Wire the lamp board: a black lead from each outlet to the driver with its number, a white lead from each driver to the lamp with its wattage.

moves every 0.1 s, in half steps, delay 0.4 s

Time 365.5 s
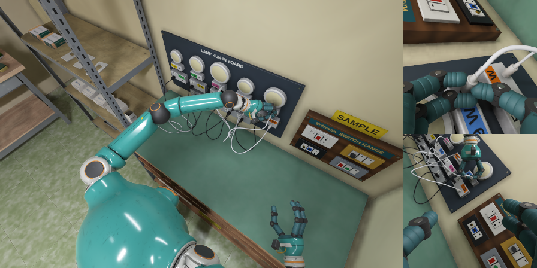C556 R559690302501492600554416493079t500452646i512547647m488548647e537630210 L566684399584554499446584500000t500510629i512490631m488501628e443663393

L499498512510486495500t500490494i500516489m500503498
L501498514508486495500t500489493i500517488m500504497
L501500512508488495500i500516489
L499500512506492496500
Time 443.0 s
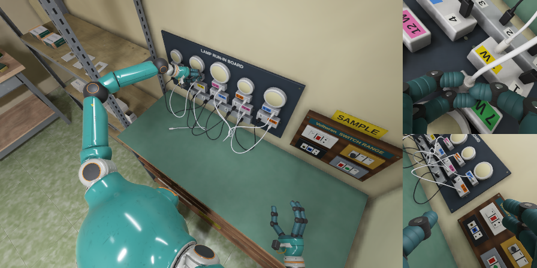C556 R559690302501492600554416493079t500452646i512547647m488548647e537630210 L481684467566568533426565516000t500508629i512487631m488500628e380640405

Lt500508500i500494499m500486501
Li500497499m500487502
Li500501500m500489502
Lm500494502
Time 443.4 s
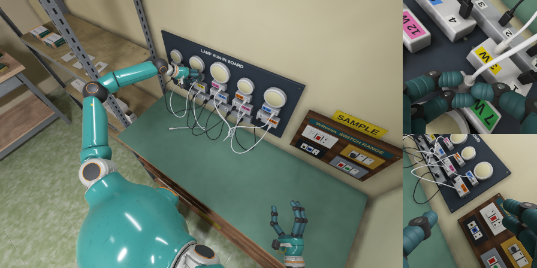C556 R559690302501492600554416493079t500452646i512547647m488548647e537630210 L481684466566568533425565516003t500511629i512484631m488498628e380640405

L500498500t500503500i500499500m500492502
L494492498t500504501i500497500m500490503
L486484493m500490503
L475478486m500496501
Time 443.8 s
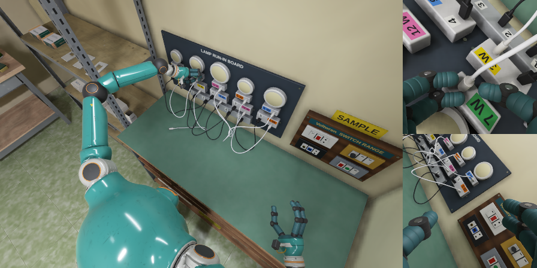C556 R559690302501492600554416493079t500452646i512547647m488548647e537630210 L481684466566568533425565516017t500518629i512481631m488486629e380640405

L467470480m500501500
L452458471m500502499
L442452462
L444456462e440486472
